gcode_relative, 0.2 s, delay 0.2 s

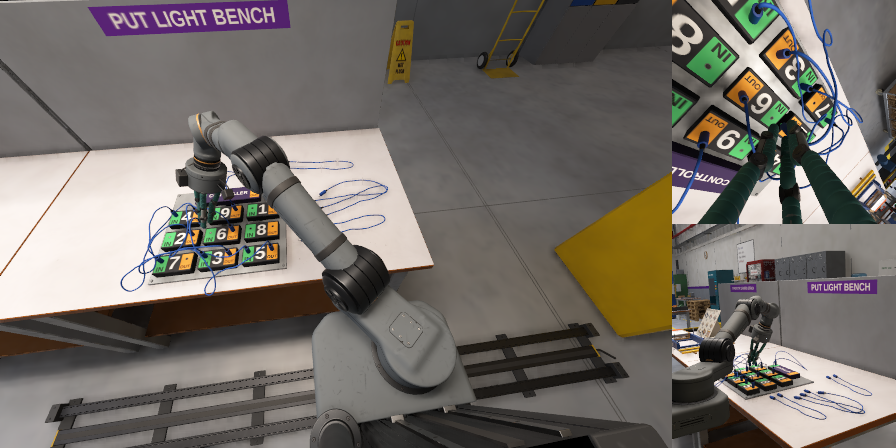R 509 510 102, -22 39 -90, -97 -3 23, 16. Base. Head -8 55. Camera 11 159 714, 57 -8 -82, -14 -99 0

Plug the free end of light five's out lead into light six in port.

G91 G1 X1.2 Y0.3 Z-3.2 A0.0 B0.0 C0.0 S6.5
